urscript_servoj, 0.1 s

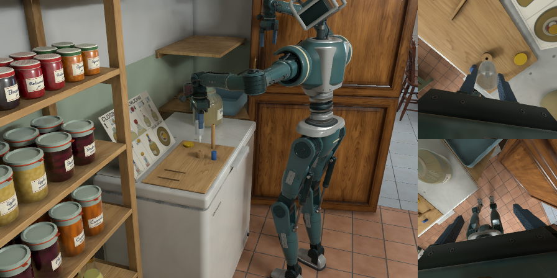R joints 124 33 -91 98 -59 103 -112, 399 -120 444, 0 0 -100, 0 -100 0, 110. L joints 91 101 -99 106 87 -83 63, 306 529 171, 0 0 -100, 85 -53 0, 43. Torso joints 499. Base. Camera -842 1729 817, 62 -68 -40, -74 -67 0
servoj([2.1676, 0.5828, -1.5958, 1.7112, -1.0265, 1.7928, -1.9572]) # right
rq_move(0) # right
servoj([1.5937, 1.7657, -1.7335, 1.8582, 1.5249, -1.4404, 1.1028]) # left
rq_move(156) # left
set_torso([0.499])
set_base([0.000, 0.000, 0.0000])

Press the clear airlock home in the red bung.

servoj([1.6226, 1.6970, -1.6479, 1.8874, 1.5563, -1.5547, 1.1961]) # left
rq_move(179) # left
